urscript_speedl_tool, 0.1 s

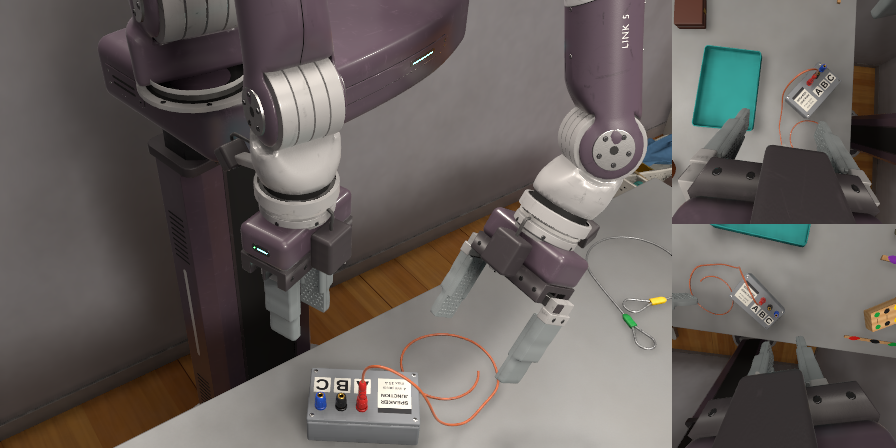R -31 514 497, -1 100 0, -58 -1 -81, 35. L 144 569 513, -44 84 -30, -50 5 86, 94. Camera 1527, 0 64 77, 100 0 0

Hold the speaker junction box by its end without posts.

speedl(in_tool([0.018, -0.073, 0.061, 0.03, 0.04, -0.11]), a=5) # right
rq_move(161) # right
speedl(in_tool([-0.005, 0.002, 0.077, -0.48, 0.17, 0.47]), a=5) # left
rq_move(0) # left
